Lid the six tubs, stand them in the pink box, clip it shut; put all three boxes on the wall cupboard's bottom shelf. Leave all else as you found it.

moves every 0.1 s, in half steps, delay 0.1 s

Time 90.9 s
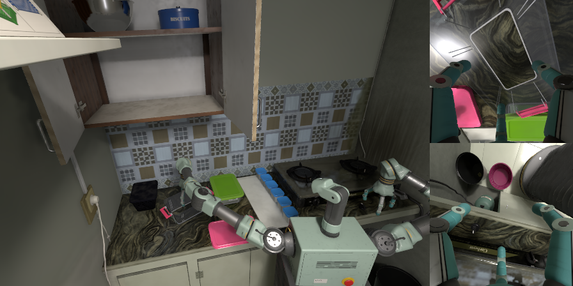C526 R710713483500600500400500504118t500433647i558534646m442534646e750679430 L450726524502600498438503579118t500567647i558467647m442467647e477676462

L506566489
L511556488
L513544484500502500500
L517528477
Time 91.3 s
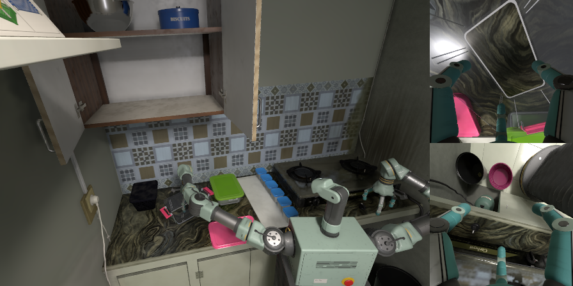C526 R710713483500600500400500504118t500433647i558534646m442534646e750679430 L451736522502600497438503579118t500567647i558467647m442467647e474682458

L520514473
L514504470500508500500
L508500471500516500500
L501498472500524500500
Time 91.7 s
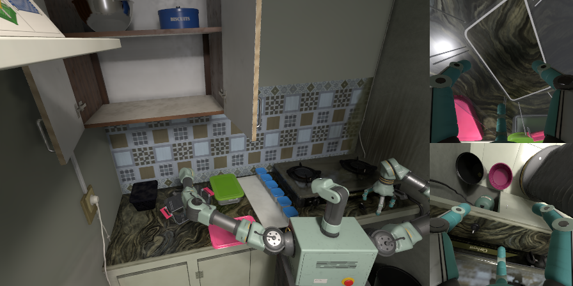C526 R710713483500600500400500504118t500433647i558534646m442534646e750679430 L453739519502600497441503581118t500567647i558467647m442467647e471684452

L497498473500528500500
L497498473500528500500
L497498473500528500500
L497498473500528500500
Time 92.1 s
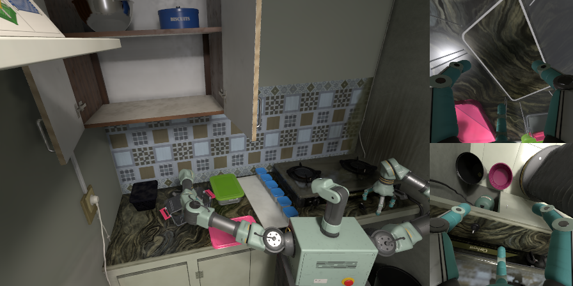C526 R710713483500600500400500504118t500433647i558534646m442534646e750679431 L453739515502600497452503587118t500567647i558467647m442467647e469685449

L497496473500530500500
L495498473500530500500
L495498473500528500500
L495498473500528500500
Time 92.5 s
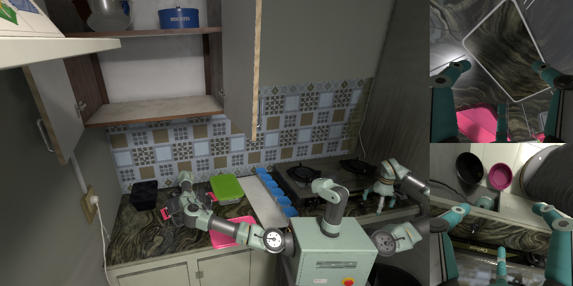C526 R710713483500600500400500504118t500433647i558534646m442534646e750679431 L452739511501600497465503594118t500567647i558467647m442467647e468686445

L497498475500526500500
L498498481500520500500
hold
L501496494500506500500
